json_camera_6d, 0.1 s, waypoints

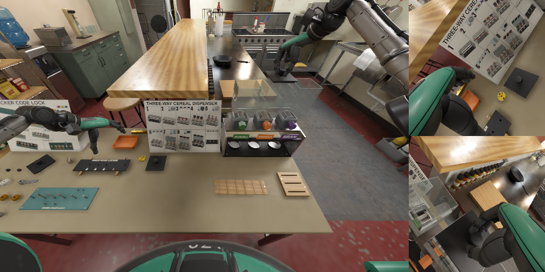R 310 -257 543, 1 73 68, -39 -62 68, 19, tips 15 28 124, 24 61 125, 7 61 125, -10 43 56, -22 42 51. L -387 20 561, -1 70 71, -44 63 -63, 96, tips 15 17 120, 21 -111 121, 4 -111 123, -12 -112 119, -28 -109 99. Base. Head 0 45. Camera 1457, 0 -70 -71
{"right": {"position": [0.310, -0.257, 0.543], "rotation": [-0.919, 0.278, -0.279, -0.394, -0.623, 0.676], "gripper": 0.019, "thumb": [0.015, 0.028, 0.124], "index": [0.024, 0.061, 0.125], "middle": [0.007, 0.061, 0.125], "ring": [-0.010, 0.043, 0.056], "little": [-0.022, 0.042, 0.051]}, "left": {"position": [-0.387, 0.020, 0.561], "rotation": [0.897, 0.320, -0.306, -0.443, 0.635, -0.633], "gripper": 0.096, "thumb": [0.015, 0.017, 0.120], "index": [0.021, -0.111, 0.121], "middle": [0.004, -0.111, 0.123], "ring": [-0.012, -0.112, 0.119], "little": [-0.028, -0.109, 0.099]}, "base": [0.000, 0.000, 0.000], "head": [-0.001, 0.784]}

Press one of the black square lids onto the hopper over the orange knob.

{"right": {"position": [0.309, -0.258, 0.543], "rotation": [-0.919, 0.278, -0.278, -0.393, -0.624, 0.676], "gripper": 0.005, "thumb": [0.016, 0.038, 0.122], "index": [0.023, 0.056, 0.123], "middle": [0.006, 0.057, 0.123], "ring": [-0.010, 0.042, 0.056], "little": [-0.021, 0.042, 0.051]}, "left": {"position": [-0.386, 0.019, 0.561], "rotation": [0.902, 0.313, -0.299, -0.433, 0.639, -0.636], "gripper": 0.096, "thumb": [0.015, 0.017, 0.120], "index": [0.021, -0.111, 0.121], "middle": [0.004, -0.112, 0.122], "ring": [-0.012, -0.112, 0.118], "little": [-0.028, -0.110, 0.098]}, "base": [0.000, 0.001, 0.000], "head": [-0.015, 0.775]}
